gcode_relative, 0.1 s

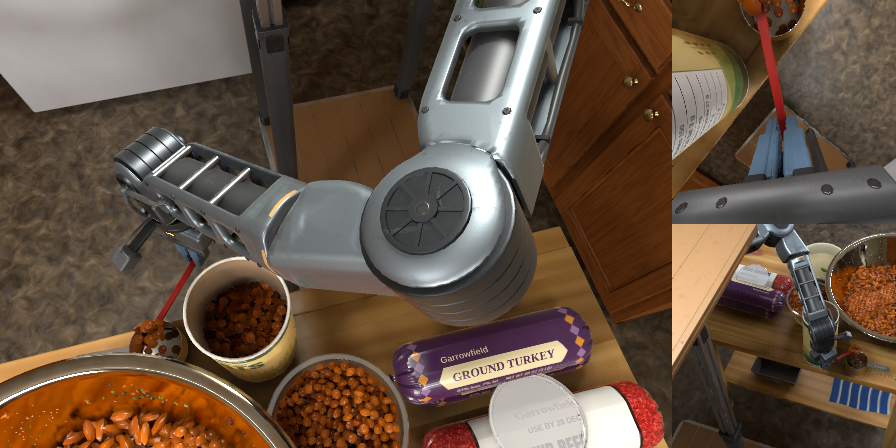R 444 -453 132, 9 -4 -100, -63 -77 -2, 8. Camera 741 -336 838, -38 13 -92, 26 97 3

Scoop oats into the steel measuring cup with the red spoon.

G91 G1 X2.2 Y-0.7 Z-15.4 A1.0 B-0.8 C0.0 S5.5
